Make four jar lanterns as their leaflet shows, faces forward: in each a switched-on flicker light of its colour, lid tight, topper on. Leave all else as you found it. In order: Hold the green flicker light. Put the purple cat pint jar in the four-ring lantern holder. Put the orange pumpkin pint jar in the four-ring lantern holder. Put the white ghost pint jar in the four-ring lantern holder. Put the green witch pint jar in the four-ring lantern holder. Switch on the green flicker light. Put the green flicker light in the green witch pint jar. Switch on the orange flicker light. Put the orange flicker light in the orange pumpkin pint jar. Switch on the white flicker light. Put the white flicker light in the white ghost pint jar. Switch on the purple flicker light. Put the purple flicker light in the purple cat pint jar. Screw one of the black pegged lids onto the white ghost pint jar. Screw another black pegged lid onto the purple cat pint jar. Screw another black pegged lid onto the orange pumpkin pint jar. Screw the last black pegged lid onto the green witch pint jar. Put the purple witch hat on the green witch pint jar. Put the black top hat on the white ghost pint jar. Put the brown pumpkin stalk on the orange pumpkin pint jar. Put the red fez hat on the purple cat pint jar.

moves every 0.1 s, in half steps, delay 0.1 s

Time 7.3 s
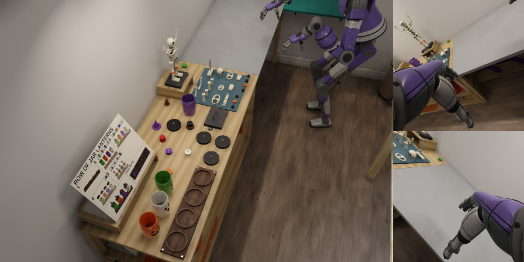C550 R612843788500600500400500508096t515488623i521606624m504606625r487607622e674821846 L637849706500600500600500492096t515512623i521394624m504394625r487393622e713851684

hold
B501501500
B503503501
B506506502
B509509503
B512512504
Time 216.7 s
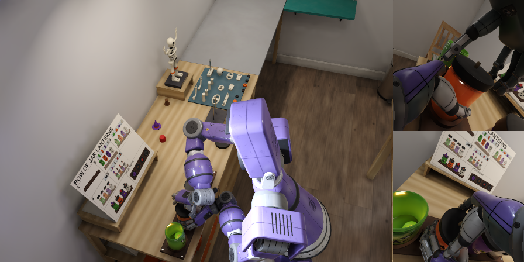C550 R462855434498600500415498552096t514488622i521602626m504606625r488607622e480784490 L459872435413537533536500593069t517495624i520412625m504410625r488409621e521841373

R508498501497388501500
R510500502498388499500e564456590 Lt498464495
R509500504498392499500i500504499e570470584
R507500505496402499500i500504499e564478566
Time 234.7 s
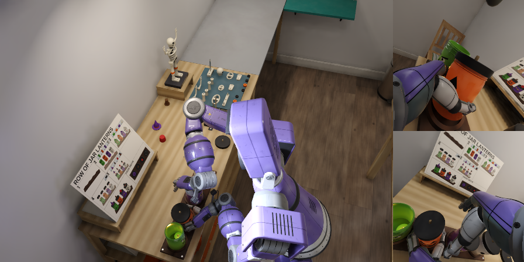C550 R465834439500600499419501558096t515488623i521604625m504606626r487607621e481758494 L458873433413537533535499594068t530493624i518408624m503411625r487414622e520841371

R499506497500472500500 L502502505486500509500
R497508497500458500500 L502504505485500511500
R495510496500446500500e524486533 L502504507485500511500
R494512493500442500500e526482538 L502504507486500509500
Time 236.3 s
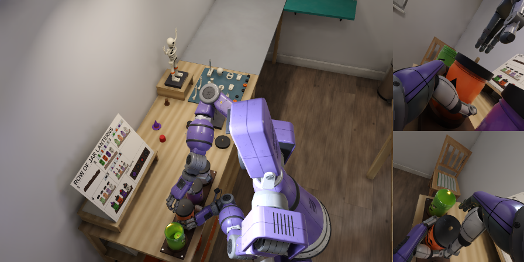C550 R462841435500600500424500435096t515488623i521604625m504606626r487607621e499760516 L459874436408530527534523591082t528500624i518402624m503405626r486407622e520838380

L503492497524500482500t491507500i503499501m501494500r501492500
L504492501522500483500t494501500i502500501
L502494501516500487500e496504483
L500496500509500493500i501499500
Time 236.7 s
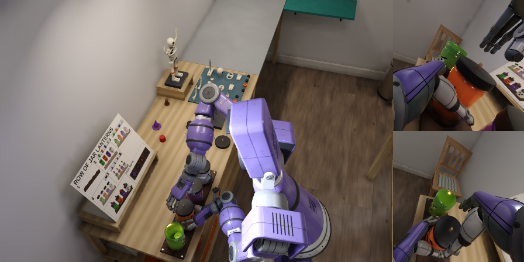C550 R462841435500600500425500434096t515488623i521604625m504606626r487607621e499760516 L460873436413537532535504593096t517509624i521396625m504397626r487397622e521840375

L500498500505500498500t499500500
hold
L500500500i499502501
hold
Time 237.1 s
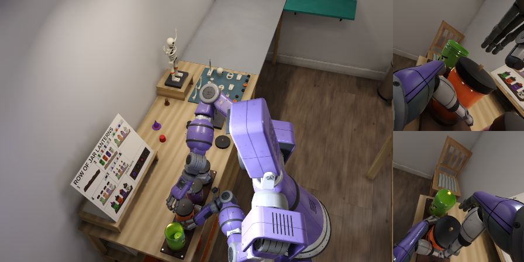C550 R462841435500600500425500434096t515488623i521604625m504606626r487607621e499760516 L460872436413538533536500593096t515509624i522395625m504397626r487397622e520840374

hold
R502506501 Lt500499500i500498499r500501500
R502514501 L501500503t499500500m500504500r500504500
R504526501
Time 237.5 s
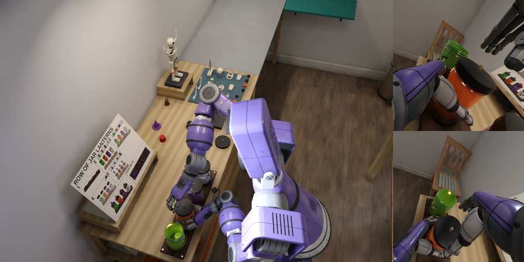C550 R462842435500600500425500434096t515488623i521604625m504606626r487607621e499760516 L460872435413537533535500593096t515509624i521398626m504397626r487398622e520840374

R504534501 L503500503m500504500r500504500
R502538501 Lm500504499r500504500
R499538502 Lm500504500r500504500
R500532500 Lt501500500m500505500r500504500
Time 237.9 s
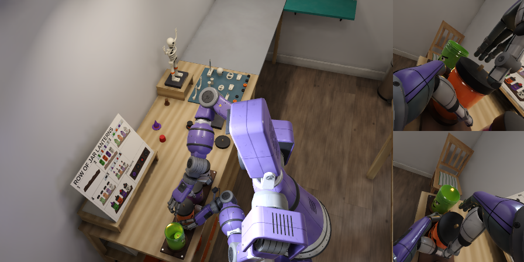C550 R463848435500600500425500434096t515488623i521604625m504606626r487607621e499765516 L460872436413537533536500593094t515510624i521398625m504403625r487403622e521840374

R502526501t500508502i500497501m500497500r500496500 Lm500505500r500504500
R500514500t500511502i500495501m500495500r500494500 Lm500505500r500504500
R500508500t500509501i500496500r500494500 Lm500505500r500504500
Rt500505500m500496500r500494500 Lt500491502i500501500m500502500r500501500
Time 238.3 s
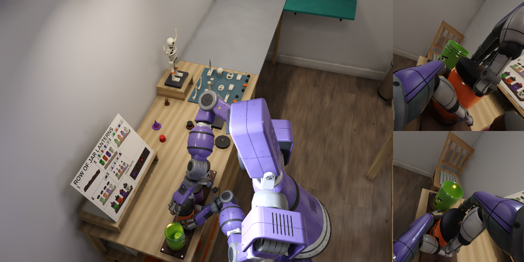C550 R462853435500600500425500434089t515496625i521599626m504602626r487602621e499770516 L460872436413537533536500593091t515510624i521398625m504408625r487408622e521840374

Rt500499500i500505499m500496500r500494500 Lt500477504i500509503m500505500r500501500
Rm500496499r500494500 Lt501465502i500516503m500509499r500502500
Rm500496500r500494500 L499500504t501466501i500518503m500512499r500505500
Rt500506501i500501500m500499500r500501500 Lt501469499m500514498r500508500
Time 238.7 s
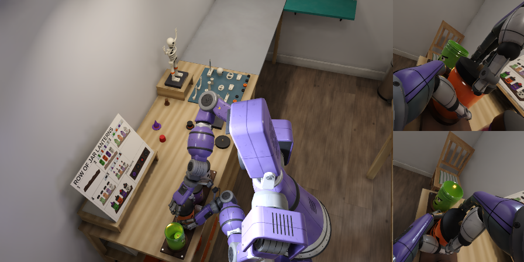C550 R463854435500600500425500434089t515496624i521601626m504599625r487594621e498770516 L460872436413537533536500593079t515499626i521403627m504408625r487407622e521840374

Rt501521501i500492502m500495500 Li500517502m500515498
Rt501533499i500484503m500491500 Lr501509500
Rt502535498i499482503m500488500 Lt500471500
Rt502535497i499481503m500486500r500499500 Li500513502
Rm501485500
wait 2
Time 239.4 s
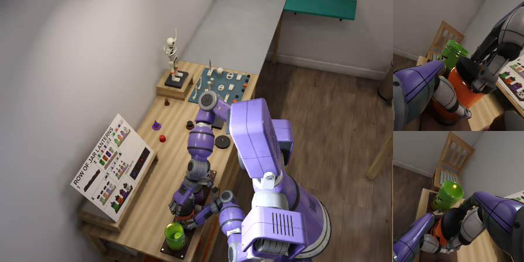C550 R463854435500600500425500434082t515502625i521599626m504598625r487595621e499770516 L460872436413537533536500593077t516499626i521404627m504409625r488408621e520840374

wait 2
R500502500500502500500
R500504500500510500500
R498506499500520500500
R497506501500530500500
R497508501500538500500
